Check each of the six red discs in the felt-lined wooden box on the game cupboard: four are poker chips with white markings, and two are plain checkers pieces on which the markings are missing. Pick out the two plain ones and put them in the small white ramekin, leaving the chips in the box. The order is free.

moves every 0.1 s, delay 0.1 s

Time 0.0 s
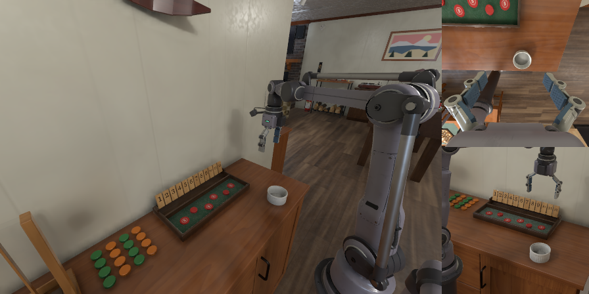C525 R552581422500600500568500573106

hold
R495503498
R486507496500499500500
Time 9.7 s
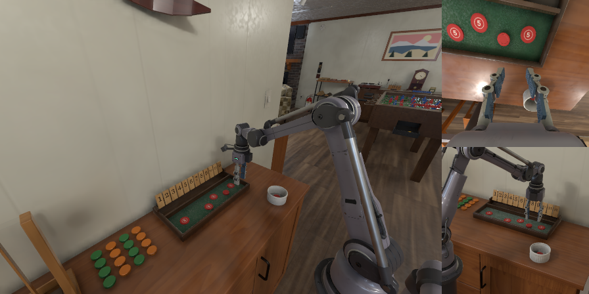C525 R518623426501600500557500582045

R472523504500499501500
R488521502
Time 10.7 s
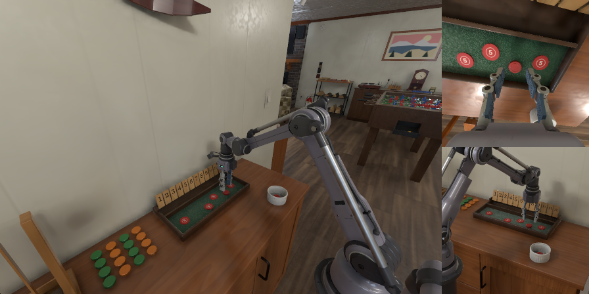C525 R508634428500600500556500583045

R501516499
R500515499
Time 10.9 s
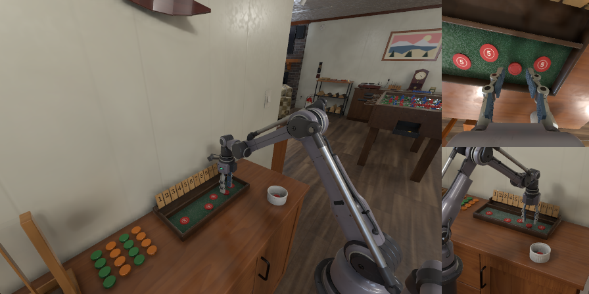C525 R508637428500600500556500583045

R500511500
R500507500
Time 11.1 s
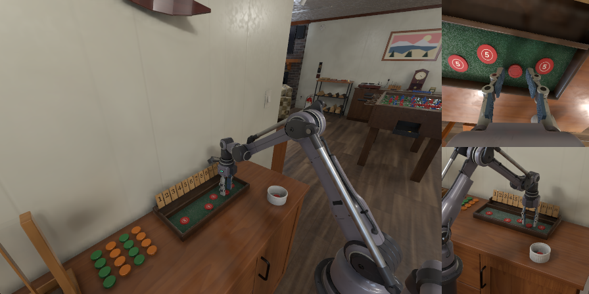C525 R508640428500600500556500583045

R500503500
hold
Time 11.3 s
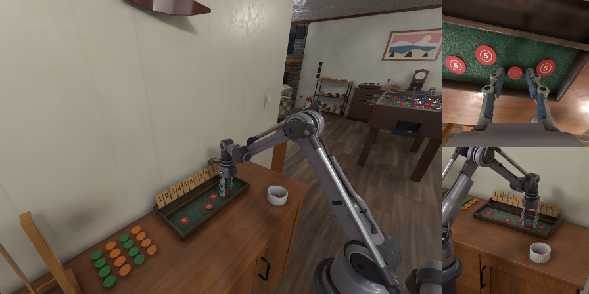C525 R508641428500600500556500583045

R500500500500500500460
R500500500500500500460
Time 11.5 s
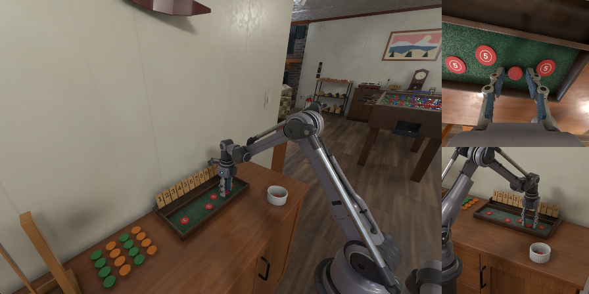C525 R508641428500600500556500583042

R500500500500500500460
hold
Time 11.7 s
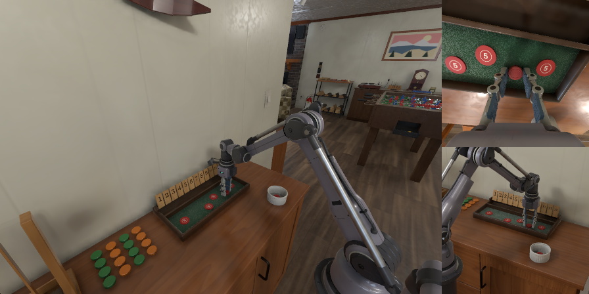C525 R508641428500600500556500583031

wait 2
R500490500
R501479500
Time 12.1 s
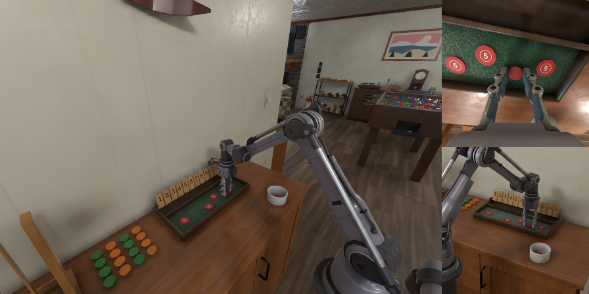C525 R508639428500600500556500583031

R506468499
R514462498
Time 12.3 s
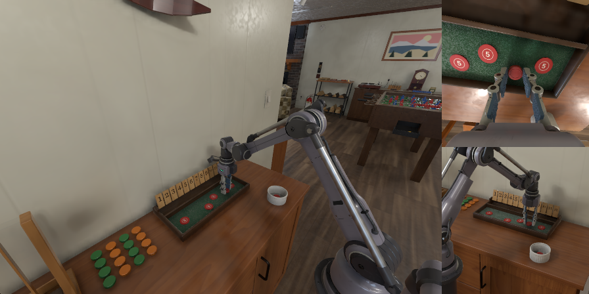C525 R509632427500600500556500583031

R528468496
R541479495
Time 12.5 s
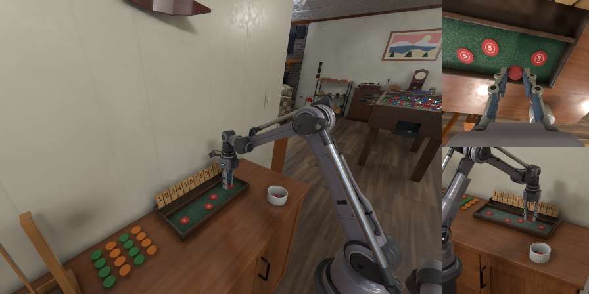C525 R514625427500600500556500583031

R549490494
R551497493
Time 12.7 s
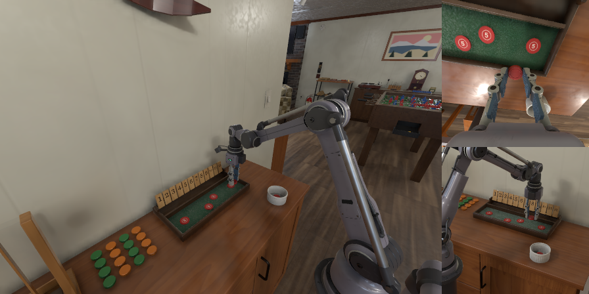C525 R522622426499600500556500583031

R552500493
R552500493
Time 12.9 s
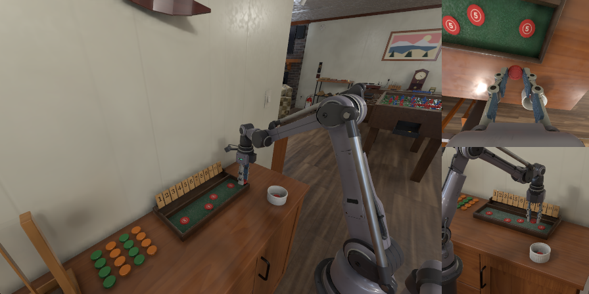C525 R533622424499600500556500583031

R552500493
R552501493500500499500
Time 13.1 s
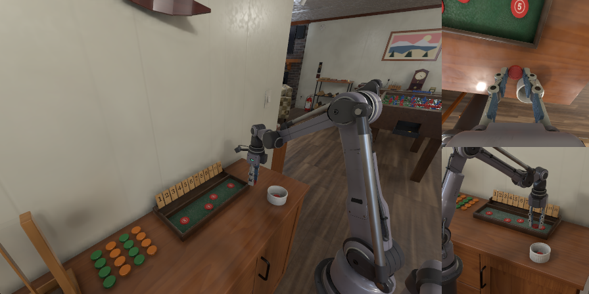C525 R547622422499600500556501583031

R549504494
R544507495
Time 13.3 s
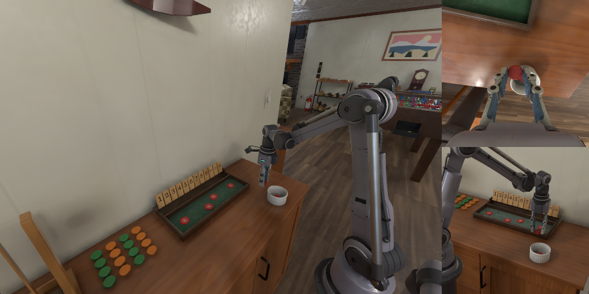C525 R558623421499600500556500583031

R531511496
R517514497
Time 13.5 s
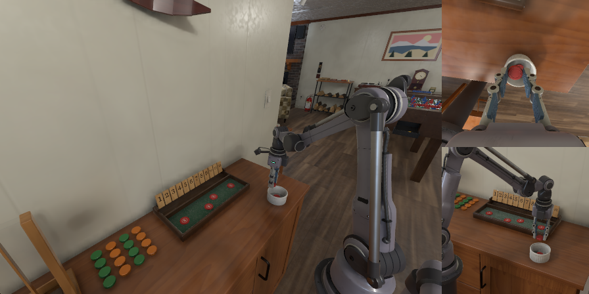C525 R565625420499600500556500583031

R507510499
hold
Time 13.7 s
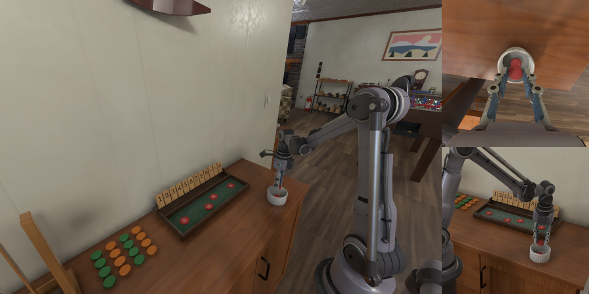C525 R567628419500600500556500583031

hold
hold
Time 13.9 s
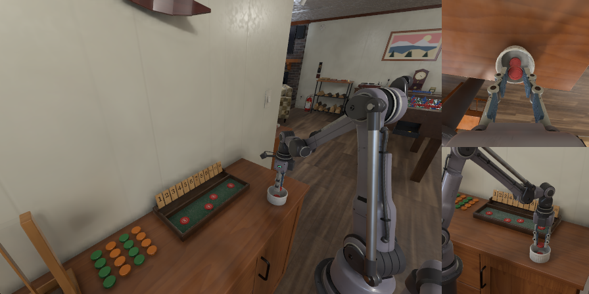C525 R567628419500600500556500583031

hold
R499507501
R499515500
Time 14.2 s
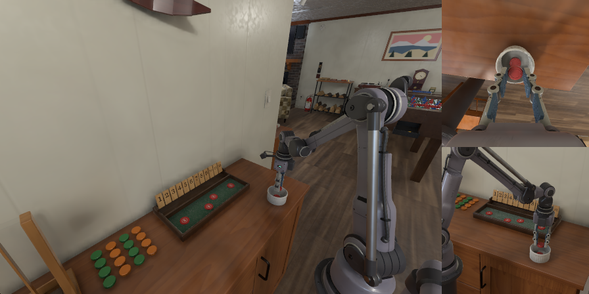C525 R567629419500600500556500583031

R500519500
R500518500
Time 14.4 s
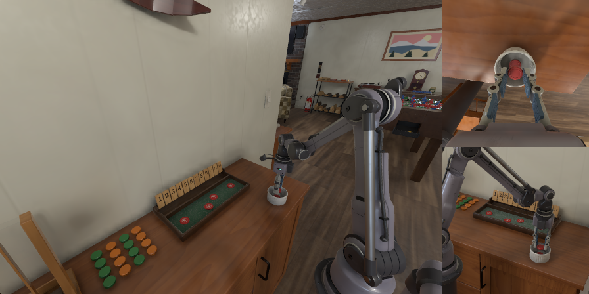C525 R567633419500600500556500583031

R500515500
R500512500
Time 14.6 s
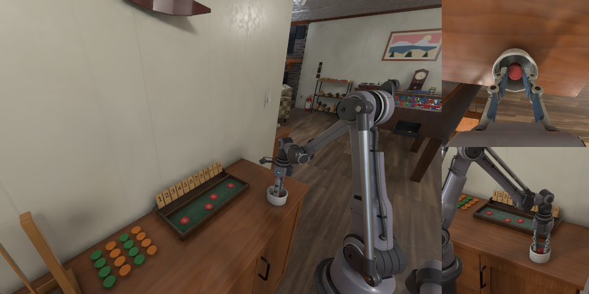C525 R567637419500600500556500583031

R500508500
R500504500500500500510
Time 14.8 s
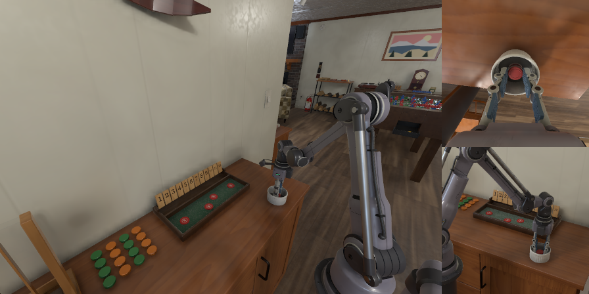C525 R567638420500600500556500583031

R500501500500500500506
R500500500
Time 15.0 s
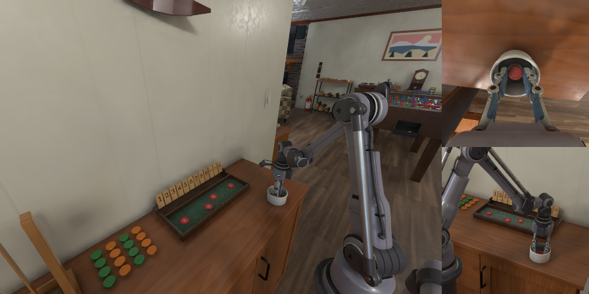C525 R567639420500600500556500583037

hold
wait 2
R500492500
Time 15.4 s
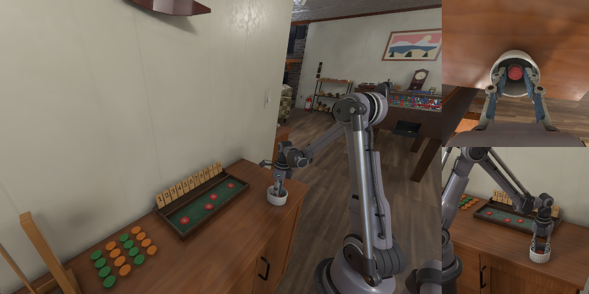C525 R567639420500600500556500583037

R500483500
R500472500
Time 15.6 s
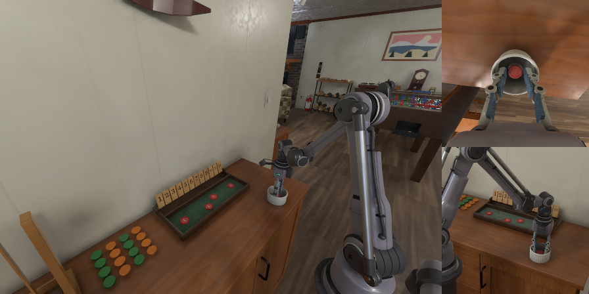C525 R567634420500600500556500583037

R500464499500500500540
R501459494500500500540
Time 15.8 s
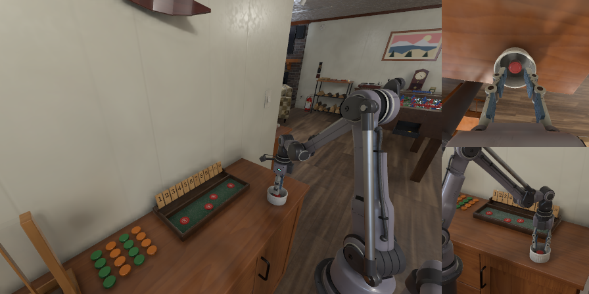C525 R567625419500600500556500583043

R502459488500500500540
R502462483500500500540
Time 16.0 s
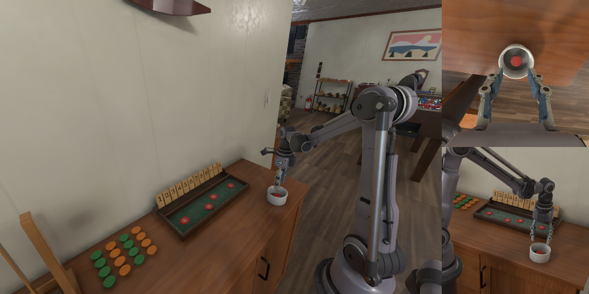C525 R567616416500600500556500583084

R503467481500500500531
R502476483
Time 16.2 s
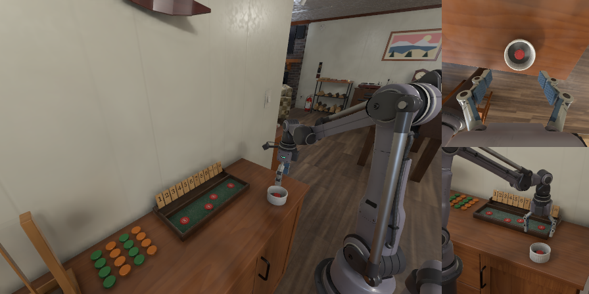C525 R568610412500600500556500583106

R502484488
R501492494
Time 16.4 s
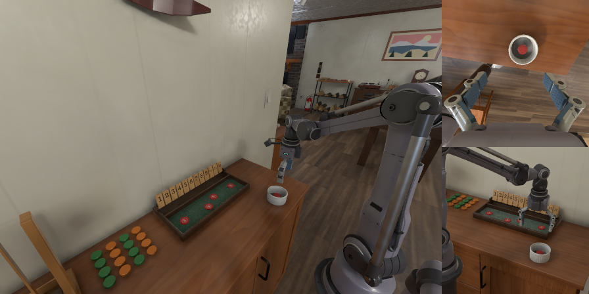C525 R568607410500600500556500583106

hold
hold
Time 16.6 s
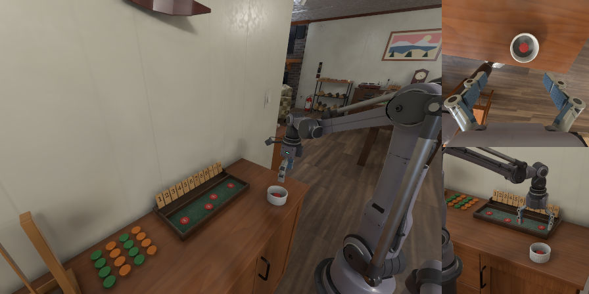C525 R568607410500600500556500583106

hold
hold
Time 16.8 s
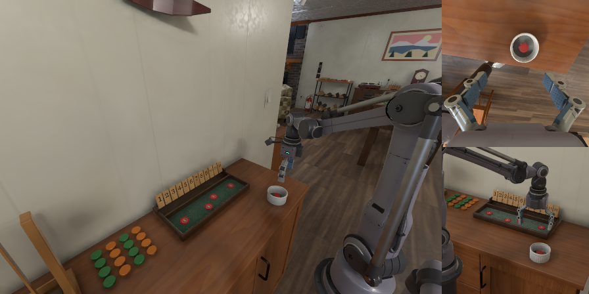C525 R568607410500600500556500583106

hold
hold
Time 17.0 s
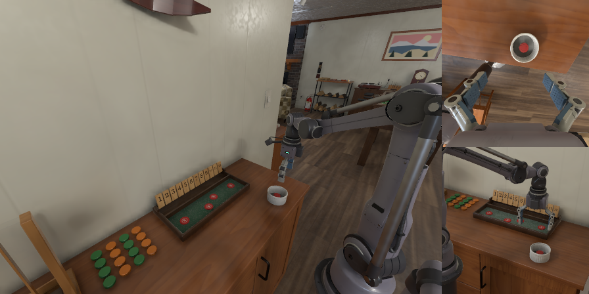C525 R568607410500600500556500583106

hold
hold
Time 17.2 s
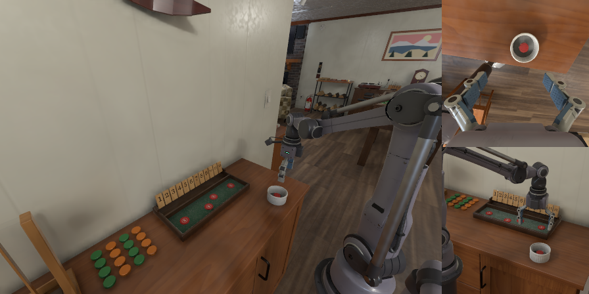C525 R568607410500600500556500583106

hold
hold
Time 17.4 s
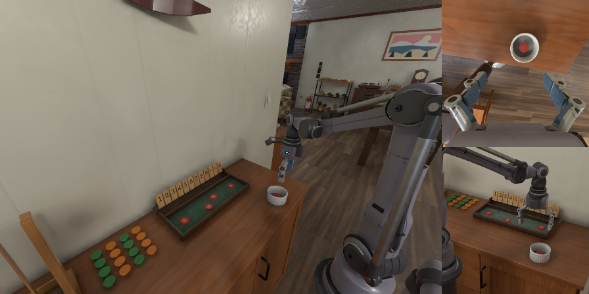C525 R568607410500600500556500583106

done
